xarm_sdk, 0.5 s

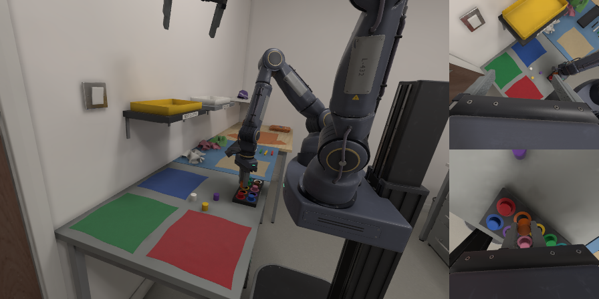R 348 -52 64, 1 0 -100, 71 -71 1, 24. L 476 245 606, 40 -40 -82, -70 -71 0, 110. Base. Camera 201 780 480, 27 -91 -31, -95 -31 8
right.set_servo_cartesian([348.1, -52.0, 63.8, 179.6, -0.3, 45.0])
right.set_gripper_position(184)
left.set_servo_cartesian([476.1, 244.9, 605.6, 179.8, -34.9, -44.7])
left.set_gripper_position(850)
base.move(0.0, 0.0, 0.0)

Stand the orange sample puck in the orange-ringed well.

right.set_servo_cartesian([344.8, -52.2, 47.9, 179.7, -0.2, 45.0])
right.set_gripper_position(145)
left.set_servo_cartesian([476.7, 244.8, 605.4, 179.8, -34.9, -44.7])
